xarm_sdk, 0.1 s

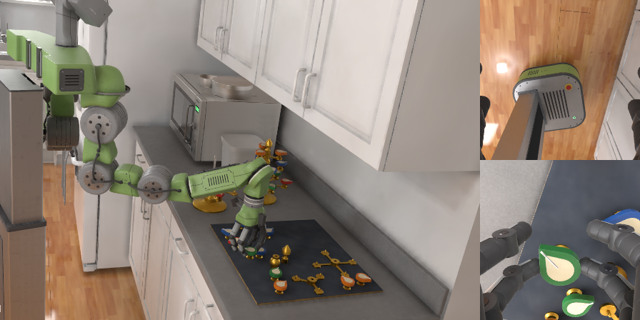R 447 -478 68, 1 0 -100, 99 15 1, 46, tips 18 -31 147, 18 31 147, -18 24 146, -18 -24 146. L 163 532 36, 0 0 -100, 98 -21 0, 126, tips 18 74 147, 18 -74 147, -18 -74 147, -18 74 147. Base. Camera -496 -1610 893, 57 74 -35, 81 -57 13
right.set_servo_cartesian([447.1, -477.8, 67.6, 179.7, 0.0, 98.6])
right.set_gripper_position(308)
right.move_thumb(18.4, -30.9, 146.8)
right.move_index(18.4, 30.8, 146.6)
right.move_middle(-18.4, 24.0, 145.8)
right.move_ring(-18.4, -24.2, 146.0)
left.set_servo_cartesian([163.4, 531.6, 35.8, -180.0, -0.1, 78.1])
left.set_gripper_position(850)
left.move_thumb(18.4, 74.0, 146.6)
left.move_index(18.4, -74.1, 146.5)
left.move_middle(-18.4, -74.1, 146.5)
left.move_ring(-18.4, 74.1, 146.5)
base.move(0.0, 0.0, 0.0)

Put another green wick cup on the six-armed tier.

right.set_servo_cartesian([471.5, -435.9, 86.8, 180.2, -0.1, 120.6])
right.set_gripper_position(307)
right.move_thumb(18.4, -30.4, 146.7)
right.move_index(18.4, 30.9, 146.8)
right.move_middle(-18.4, 7.2, 140.0)
right.move_ring(-18.4, -7.3, 140.1)
left.set_servo_cartesian([163.5, 531.8, 35.6, -180.1, 0.0, 78.1])
